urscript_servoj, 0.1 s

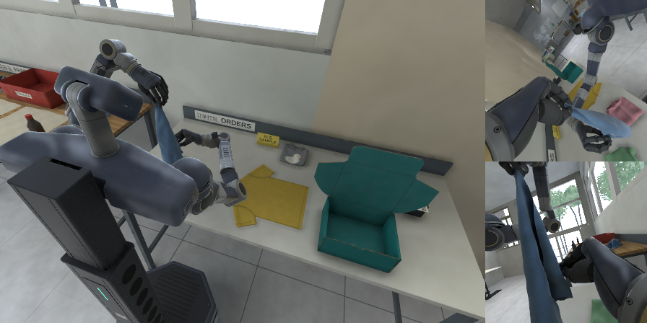R joints 10 50 -46 58 129 -87 -34, 420 83 215, -78 54 -30, 32 77 55, 0, tips 15 42 125, 22 52 126, 4 47 125, -12 47 121, -28 49 110. L joints 39 98 -39 88 128 -94 -33, 377 76 449, 11 -27 -96, 21 95 -24, 0, tips 15 -41 122, 21 -55 124, 4 -55 125, -12 -51 122, -27 -54 110. Torso joints 545. Base. Camera -334 -491 923, 72 22 -66, 33 -94 4
servoj([0.1713, 0.8654, -0.8096, 1.0057, 2.2441, -1.5235, -0.5874]) # right
rq_move(255) # right
set_thumb([0.015, 0.042, 0.125]) # right
set_index([0.022, 0.052, 0.126]) # right
set_middle([0.004, 0.047, 0.125]) # right
set_ring([-0.012, 0.047, 0.121]) # right
set_little([-0.028, 0.049, 0.110]) # right
servoj([0.6878, 1.7155, -0.6755, 1.5403, 2.2282, -1.6403, -0.5825]) # left
rq_move(255) # left
set_thumb([0.015, -0.041, 0.122]) # left
set_index([0.021, -0.055, 0.124]) # left
set_middle([0.004, -0.055, 0.125]) # left
set_ring([-0.012, -0.051, 0.122]) # left
set_little([-0.027, -0.054, 0.110]) # left
set_torso([0.545])
set_base([0.000, 0.000, 0.0000])

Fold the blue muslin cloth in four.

servoj([0.2621, 0.8418, -0.8227, 1.1269, 2.1860, -1.4325, -0.4634]) # right
set_thumb([0.016, 0.052, 0.122]) # right
set_index([0.021, 0.045, 0.124]) # right
set_middle([0.004, 0.045, 0.124]) # right
set_ring([-0.013, 0.047, 0.122]) # right
set_little([-0.028, 0.050, 0.109]) # right
servoj([0.7312, 1.7220, -0.6941, 1.5552, 2.2088, -1.6095, -0.5246]) # left
set_thumb([0.015, -0.044, 0.122]) # left
set_index([0.021, -0.053, 0.124]) # left
set_middle([0.004, -0.054, 0.124]) # left
set_torso([0.543])
set_base([0.000, 0.000, -0.0002])
